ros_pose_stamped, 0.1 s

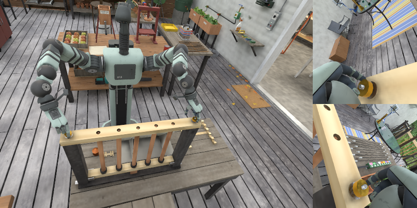R 604 -330 1163, 1 -1 -100, 88 47 0, 40, tips 13 5 104, 12 78 105, 5 37 62, -8 34 55. L 608 298 1163, -1 1 -100, -82 -57 0, 39, tips 13 -5 105, 13 -78 105, 5 -36 62, -8 -34 55. Base. Camera 1132 -148 1814, -67 29 -68, 26 95 15
right_pose: {position: {x: 0.6044, y: -0.3297, z: 1.1633}, orientation: {x: 0.514, y: 0.858, z: 0.000, w: 0.005}}
right_gripper: {position: 0.0404}
right_thumb: {thumb_x: 0.0126, thumb_y: 0.0046, thumb_z: 0.1043}
right_index: {index_x: 0.0117, index_y: 0.0784, index_z: 0.1047}
right_middle: {middle_x: 0.0055, middle_y: 0.0367, middle_z: 0.0620}
right_ring: {ring_x: -0.0082, ring_y: 0.0336, ring_z: 0.0551}
left_pose: {position: {x: 0.6078, y: 0.2976, z: 1.1626}, orientation: {x: -0.887, y: 0.461, z: 0.004, w: 0.001}}
left_gripper: {position: 0.0395}
left_thumb: {thumb_x: 0.0131, thumb_y: -0.0052, thumb_z: 0.1047}
left_index: {index_x: 0.0127, index_y: -0.0783, index_z: 0.1051}
left_middle: {middle_x: 0.0050, middle_y: -0.0364, middle_z: 0.0618}
left_ring: {ring_x: -0.0084, ring_y: -0.0336, ring_z: 0.0551}
base: {forward: 0.0000, left: 0.0000, turn_left: 0.000}

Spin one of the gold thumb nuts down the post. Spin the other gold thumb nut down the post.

right_pose: {position: {x: 0.6028, y: -0.3401, z: 1.1628}, orientation: {x: 0.499, y: 0.867, z: -0.001, w: 0.004}}
right_gripper: {position: 0.0383}
right_thumb: {thumb_x: 0.0127, thumb_y: 0.0055, thumb_z: 0.1045}
right_index: {index_x: 0.0123, index_y: 0.0732, index_z: 0.1052}
right_middle: {middle_x: 0.0055, middle_y: 0.0367, middle_z: 0.0621}
right_ring: {ring_x: -0.0082, ring_y: 0.0337, ring_z: 0.0546}
left_pose: {position: {x: 0.6078, y: 0.2871, z: 1.1633}, orientation: {x: -0.898, y: 0.440, z: 0.005, w: 0.000}}
left_gripper: {position: 0.0372}
left_thumb: {thumb_x: 0.0131, thumb_y: -0.0060, thumb_z: 0.1047}
left_index: {index_x: 0.0127, index_y: -0.0732, index_z: 0.1054}
left_middle: {middle_x: 0.0050, middle_y: -0.0364, middle_z: 0.0619}
left_ring: {ring_x: -0.0083, ring_y: -0.0335, ring_z: 0.0545}
base: {forward: -0.0001, left: 0.0001, turn_left: 0.000}
